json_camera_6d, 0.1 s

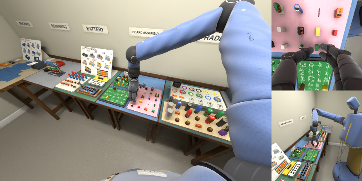R -11 56 746, 0 73 68, -34 64 -69, 18, tips 0 -21 177, 15 19 178, -15 19 178. Base. Head -7 43. Camera 1425, 0 -73 -68
{"arm": {"position": [-0.011, 0.056, 0.746], "rotation": [0.941, 0.229, -0.248, -0.338, 0.645, -0.686], "gripper": 0.018, "thumb": [0.000, -0.021, 0.177], "index": [0.015, 0.019, 0.178], "middle": [-0.015, 0.019, 0.178]}, "base": [0.000, 0.000, 0.000], "head": [-0.125, 0.750]}

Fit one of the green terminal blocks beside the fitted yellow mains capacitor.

{"arm": {"position": [-0.010, 0.065, 0.753], "rotation": [0.941, 0.229, -0.248, -0.337, 0.645, -0.686], "gripper": 0.018, "thumb": [0.000, -0.021, 0.177], "index": [0.015, 0.019, 0.178], "middle": [-0.015, 0.019, 0.178]}, "base": [0.000, 0.000, 0.000], "head": [-0.123, 0.750]}
